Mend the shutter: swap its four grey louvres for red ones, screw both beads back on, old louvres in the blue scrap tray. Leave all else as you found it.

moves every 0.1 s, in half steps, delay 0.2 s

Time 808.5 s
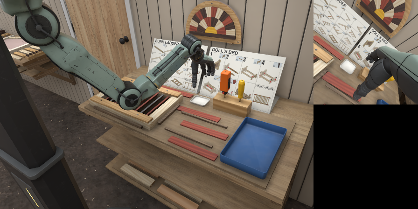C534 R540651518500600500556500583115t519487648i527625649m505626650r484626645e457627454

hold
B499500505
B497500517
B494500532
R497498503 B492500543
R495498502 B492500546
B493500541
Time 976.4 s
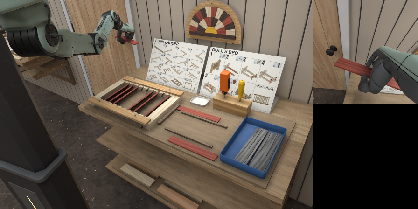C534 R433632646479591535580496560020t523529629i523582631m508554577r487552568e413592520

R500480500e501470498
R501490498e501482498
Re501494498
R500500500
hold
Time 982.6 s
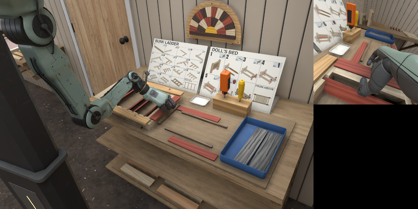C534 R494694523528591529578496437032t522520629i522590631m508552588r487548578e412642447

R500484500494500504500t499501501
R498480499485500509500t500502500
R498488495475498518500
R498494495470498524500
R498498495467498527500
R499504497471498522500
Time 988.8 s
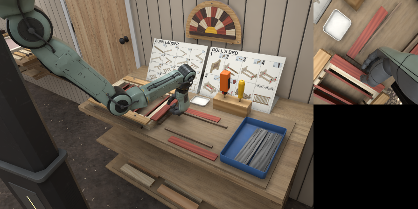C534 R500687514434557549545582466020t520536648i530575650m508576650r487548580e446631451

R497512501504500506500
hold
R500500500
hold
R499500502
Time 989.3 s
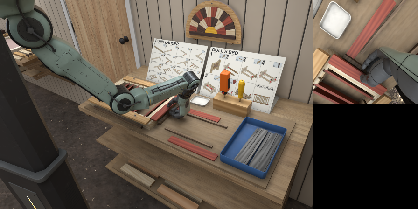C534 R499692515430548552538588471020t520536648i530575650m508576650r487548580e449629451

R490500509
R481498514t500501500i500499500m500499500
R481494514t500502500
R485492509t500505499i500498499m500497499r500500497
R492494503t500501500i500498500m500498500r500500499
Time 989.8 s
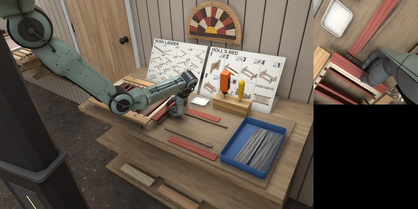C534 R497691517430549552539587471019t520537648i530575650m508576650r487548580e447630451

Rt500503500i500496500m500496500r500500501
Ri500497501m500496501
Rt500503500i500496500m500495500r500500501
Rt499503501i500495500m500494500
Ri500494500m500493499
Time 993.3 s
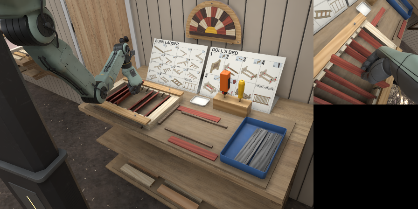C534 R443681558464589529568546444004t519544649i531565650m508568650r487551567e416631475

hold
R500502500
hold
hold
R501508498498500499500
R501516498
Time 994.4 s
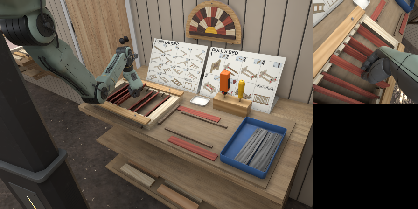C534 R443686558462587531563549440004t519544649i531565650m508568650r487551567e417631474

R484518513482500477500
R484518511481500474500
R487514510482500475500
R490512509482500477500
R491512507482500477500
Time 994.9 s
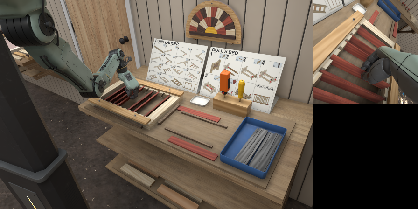C534 R440692561479596518570527434004t519544649i531566650m508568650r487551567e412627483

R494510504489500484500
hold
R503502497t502510498i498493498r500501500
hold
R500500500
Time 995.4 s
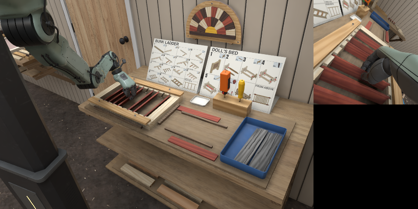C534 R438694562495600507573509432005t519544649i531567650m509569651r487551567e408621491

hold
hold
hold
R500500500
hold
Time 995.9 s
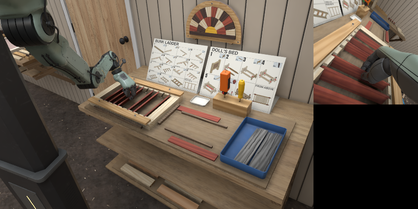C534 R438694562494600507573509432005t519544649i531567651m509569651r487552567e408621492

hold
hold
Rt502509497
R503500499t501504499i500496499m500498500
R506502496t500499500i500501500m500501500
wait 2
Rt500501500i500501500m500501500
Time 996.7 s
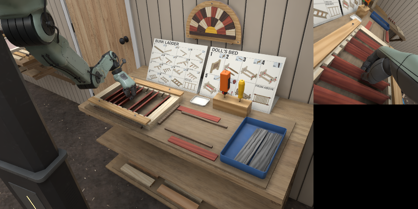C534 R438694562494600507573509432007t518542649i531567651m509569652r487552567e408621491

Rt501500500i500502500m500502500
Rt501496500i500506500m500505500r500499501
Rt501496499m500504499r500498506
Ri500504499m500502499
R500500500t501500499i500501499m500500499r500499507
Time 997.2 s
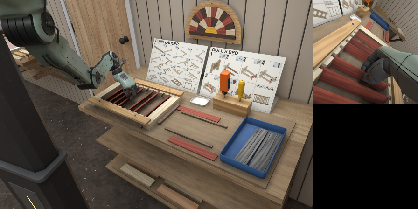C534 R439694562494600507573509432013t518539650i531570651m509572651r487551567e408621491

Rt501502500m500499500r500499506
Rt500502500r500499506
hold
Rt500501500
R503492497t500501500
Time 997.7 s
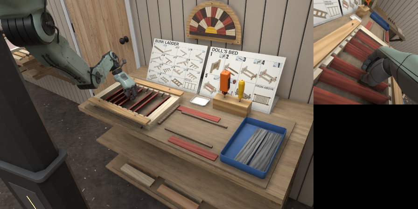C534 R439694562494600507573509432017t519538649i531574650m509574650r487549578e408621491

R507484494
R510474491503498499500t500498500i500502500m500502500
R511462490509492495500
R513454486514488493500
R512450483517486492500
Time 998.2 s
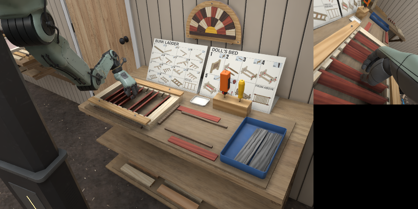C534 R440690561495600508573509433016t519538649i531574650m509574650r487548580e408623489

R510462487514490493500
R504484495
hold
hold
R500500500
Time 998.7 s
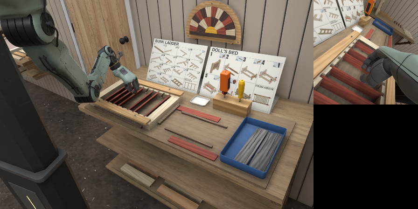C534 R443680558499598519580512441020t519537649i531576650m509575650r487548580e407631477

hold
Ri500501500
Rt500494501i500509502m499496496
Rt500478503i497525504m498482480
Rt500464501i496538501m498479461
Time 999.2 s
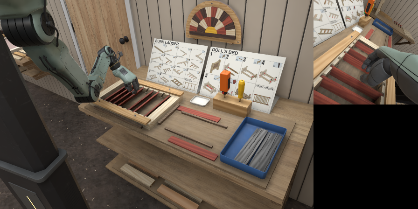C534 R443680558499598519580512441020t519537649i531576650m509575650r487548580e407631478

Rt500460498i492536497m500484450
Rt500471496i493524495m501497465
Ri494511497m501500482
Rm501500494
hold
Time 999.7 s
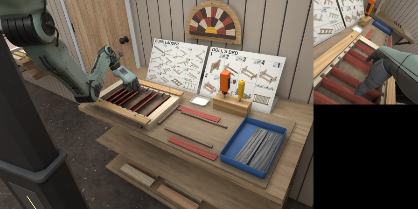C534 R443680558499598519580512441076t519492649i523622650m507552596r487548580e407631478

R505500498500496500500t500502500i499494501
R526498490499482497500t500505501i499490501
R548498479497468497500t500508501i499488501
R558498473497462497500t500510501i500489501
R562498472498460495500t500511500i500490500
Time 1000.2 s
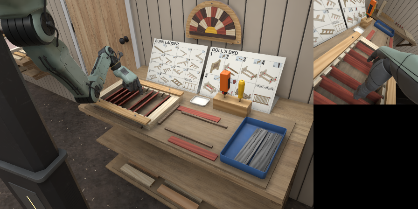C534 R445680558499598518583511446077t519490648i520618650m508552590r487548580e408632475

R564498473497458492500t500510500i500489498
R564498473497458492500t500510500i500490492
R564498473497458492500t500509498i501490487
R565498471497458492500t500510492i502491484
R565498471498458495500t501511485i501496492
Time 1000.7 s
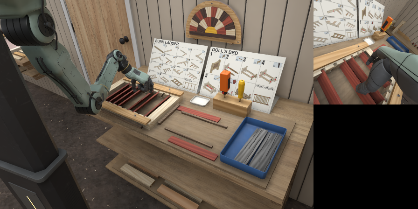C534 R463679550497599514598506482051t519506649i519599647m508552590r487548580e411637462

R565498471498458495500t502510482i501497494
R563500470497458492500t501505490
R562498472497458492500t500501499i500500499
R564498473498458495500t500502501i501498499m500500498r500500498
R564498473498458495500t502501498i500500499m500500499r500500501
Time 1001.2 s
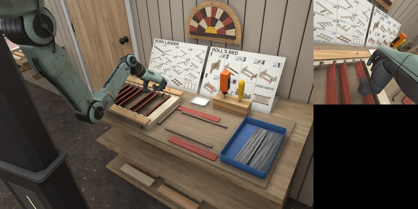C534 R481679542498600509597500523030t522522630i522589631m508552590r487548580e414640451

R565502471496458494500t501501496i500500499r500500501
R565506471497458492500m500500501r500500501
R561514474498462495500t499500499
R554524475498468495500
R549536478498474495500
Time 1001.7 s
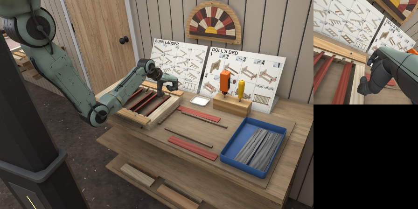C534 R499679534500600505580497560029t522523629i522589630m508552589r487548580e420640447

R541544481499480497500
R535548485499486497500
R530550487499490497500
R524548489499492497500
R520540489501494498500
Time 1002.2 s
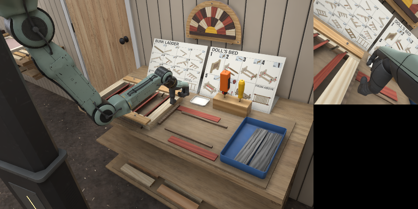C534 R512690529502600504563496577029t522523629i522589630m508552590r487548580e428639447

R509524493
hold
hold
hold
R500518500
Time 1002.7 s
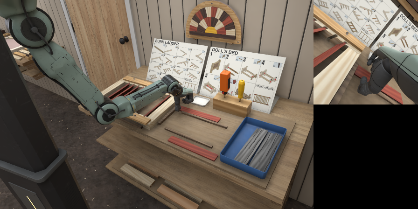C534 R516698527503600504560495580029t522523629i522589630m508552590r487548580e431638448

R500534500
R500532500500498500500
R500522500
R500512500
R500504500
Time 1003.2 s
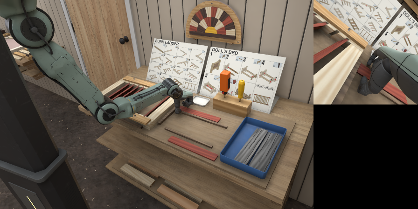C534 R516704527503600504559495580029t522523629i522589630m508552590r487548580e431637448

hold
hold
Rt500503501i500497501
Rt500504501i500496501
Rt501505500i501495500
Rt501505500i501495500
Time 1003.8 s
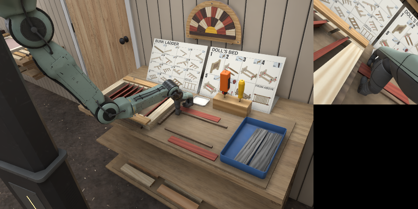C534 R516705527503600504559495581028t522523628i522589630m508552590r487548580e431637448

Ri501495500
Rt500499500i500499500
Rt500502499i500496498m500500498r500500498
Rt500507498i501492496m500499496r500500496
R498504499t501511497i502489495
Ri502489496m500500496r500500496
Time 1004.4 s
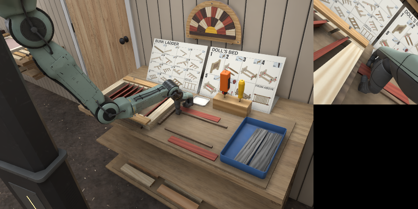C534 R516705527503600504559495581020t522528628i523582630m508552589r487548579e431637448

Rt501512497i502487496m500500496r500500497
Rm500500496r500500497
R499506502m500500496r500501497
Ri502487495m500500496r500501497
hold
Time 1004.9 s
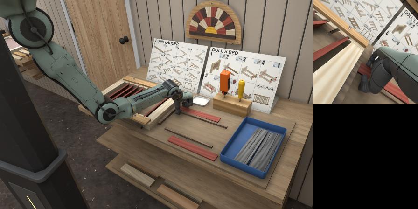C534 R516705527503600504559495581019t522529629i523582630m508552582r487549573e431637448

R500504500m500501497r500501497
hold
hold
Rt501512496m500501498r500501498
hold
hold
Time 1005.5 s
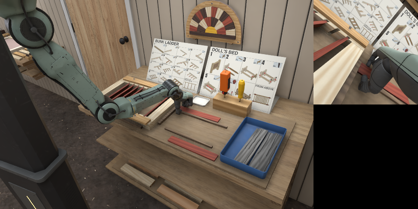C534 R516705527503600504559495581019t522529629i523582630m508553577r487551568e431637448

hold
R500492500
R500482500
R500472500
R501466498
R504458495
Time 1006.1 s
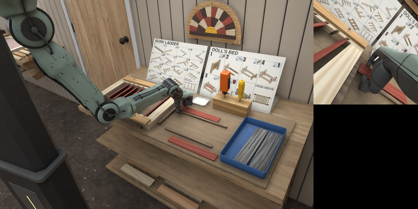C534 R516702527503600504559495581020t523529629i523582631m508554575r487551567e431638448

R507450494
R509448493
R509452493
R506470496
hold
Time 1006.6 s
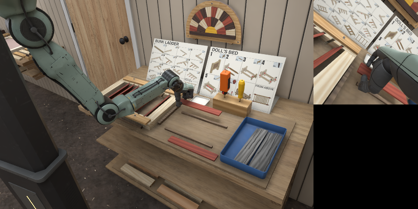C534 R518690525503600504559495581020t523529629i523582631m508554575r487551567e431638447

hold
hold
R494498508498522499500
R487496516498544499500
R481494520500550500500
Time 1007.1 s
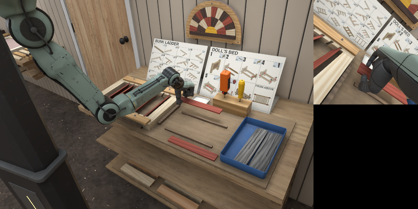C534 R518687525503600504561495579020t523529629i523582631m508554575r487551567e432637447

R481496520500550500500
R483496519500552500500
R486496518500552500500
R485494520498552499500
R485496520497554501500
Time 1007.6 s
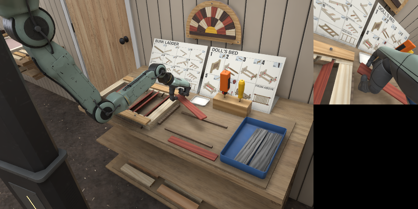C534 R514686530503600502591496541020t523529629i523582631m508554575r487551567e426638451

R484494521499554502500
R482496521500552500500
R483496519498552499500
R485494520497552501500
R485494520499554502500
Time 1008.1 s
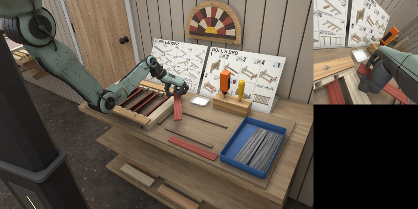C534 R509685535504600501600496491020t523529629i523582631m508554575r487551567e427635462

R485498520499552502500
R483504519499548502500
R484508517499542502500
R491506511499526502500
hold
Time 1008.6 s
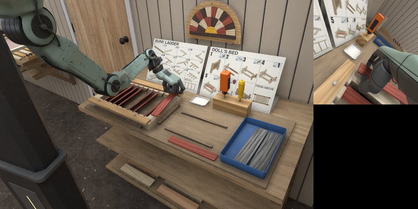C534 R505685540503600499584497445020t523529629i523582631m508554575r487551567e432625478

hold
hold
R500520500501498503500
R500538500
R500540500501498503500
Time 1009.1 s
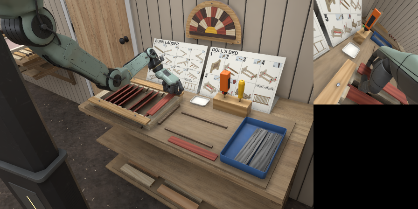C534 R504686541503600499579497439020t523529629i523582631m508554575r487551567e433621483

R502532501t500509497i502491497
R500518500t500503499i501497499
Rt500499500i499500500
Ri499501500
Rt500499500
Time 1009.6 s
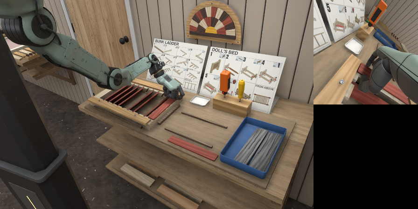C534 R504694542501600499580499440020t523529629i523582631m508554575r487551567e435620484

Rt500498500i500501500
Rt500496500i500503500
Rt499494500i499507499m500499504r500499504
Rt499496500m500499507r500497507
Rt500499500i500503500m500501508r500497508
Rm500500507r500499507
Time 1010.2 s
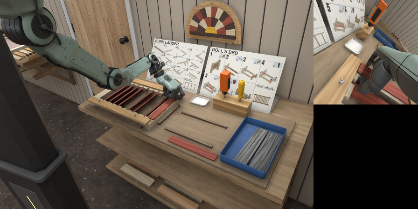C534 R504694542501600499580499440027t522524629i522587631m508553576r487551568e434620484

Rm500500506r500500505
Rm500499505r500500504
Rr500500502
hold
R499498497
